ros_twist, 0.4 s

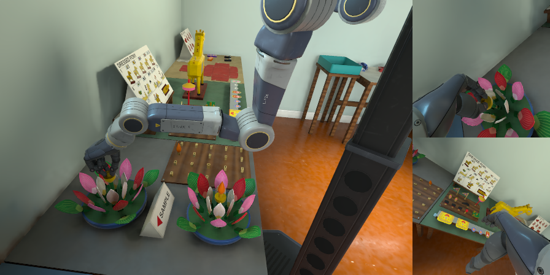R 362 -400 401, 0 0 -100, 91 42 0, 96, tips 15 -12 123, 21 106 124, 4 106 125, -13 107 122, -28 104 102. L 425 468 142, 1 0 -100, -84 -54 -1, 5, tips 15 -37 125, 24 -57 126, 7 -57 125, -10 -41 59, -22 -41 54. Base. Camera -132 666 604, 57 -63 -53, -72 -69 5

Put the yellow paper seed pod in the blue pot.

right_twist: {linear: {x: 0.000, y: 0.000, z: 0.000}, angular: {x: 0.00, y: 0.00, z: 0.00}}
right_gripper: {position: 0.096}
right_thumb: {thumb_x: 0.000, thumb_y: 0.000, thumb_z: 0.000}
right_index: {index_x: 0.000, index_y: 0.000, index_z: 0.000}
right_middle: {middle_x: 0.000, middle_y: 0.000, middle_z: 0.000}
right_ring: {ring_x: 0.000, ring_y: 0.000, ring_z: 0.000}
right_little: {little_x: 0.000, little_y: 0.000, little_z: 0.000}
left_twist: {linear: {x: 0.000, y: -0.004, z: -0.021}, angular: {x: -0.01, y: -0.05, z: 0.00}}
left_gripper: {position: 0.000}
left_thumb: {thumb_x: 0.000, thumb_y: 0.000, thumb_z: 0.000}
left_index: {index_x: 0.000, index_y: 0.000, index_z: 0.000}
left_middle: {middle_x: 0.000, middle_y: 0.000, middle_z: 0.000}
left_ring: {ring_x: 0.000, ring_y: 0.000, ring_z: 0.000}
left_little: {little_x: 0.000, little_y: 0.000, little_z: 0.000}
cmd_vel: {linear: {x: 0.000, y: 0.000}, angular: {z: 0.000}}
